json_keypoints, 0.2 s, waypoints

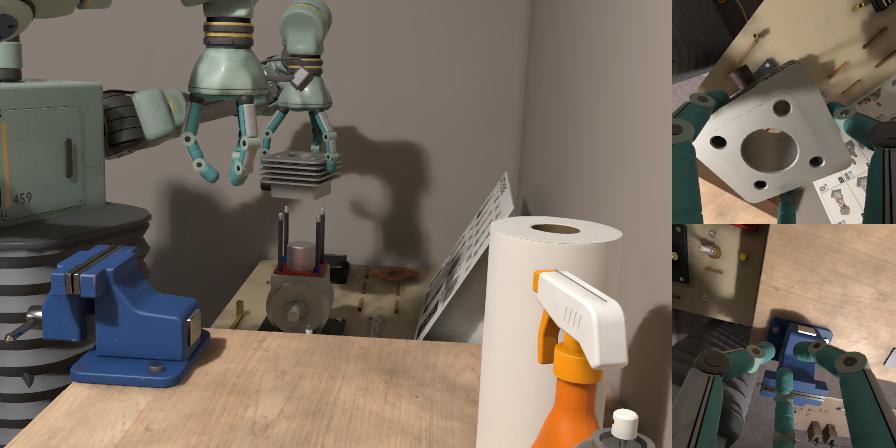R 481 -57 348, 0 0 -100, 11 -99 0, 22, tips 0 -19 146, 16 10 147, -16 10 146. L 349 375 306, 0 1 -100, -12 99 1, 107, tips 0 51 148, 60 -30 148, -60 -29 147. Base. Camera 1046 -886 494, -44 88 -21, 89 45 3
{"right": {"points": [481.4, -57.1, 468.0, 479.3, -36.4, 348.0, 483.7, -78.0, 348.1], "thumb": [0.0, -18.8, 146.4], "index": [16.2, 9.6, 146.9], "middle": [-16.5, 9.8, 146.2]}, "left": {"points": [348.8, 373.5, 426.3, 341.7, 438.3, 307.1, 356.4, 311.9, 305.5], "thumb": [0.0, 51.3, 148.0], "index": [59.9, -29.6, 147.6], "middle": [-59.9, -29.5, 147.4]}, "base": [0.0, 0.0, 0.000]}

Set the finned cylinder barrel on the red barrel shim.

{"right": {"points": [481.3, -57.0, 468.4, 479.3, -36.1, 348.3, 483.7, -78.0, 348.4], "thumb": [0.0, -18.9, 146.4], "index": [15.7, 9.6, 147.0], "middle": [-16.6, 9.9, 146.2]}, "left": {"points": [372.5, 329.7, 424.9, 353.7, 383.0, 305.1, 391.6, 277.4, 304.7], "thumb": [0.0, 41.8, 147.0], "index": [9.4, -19.0, 141.6], "middle": [-8.9, -19.3, 141.5]}, "base": [0.0, -0.1, 0.000]}
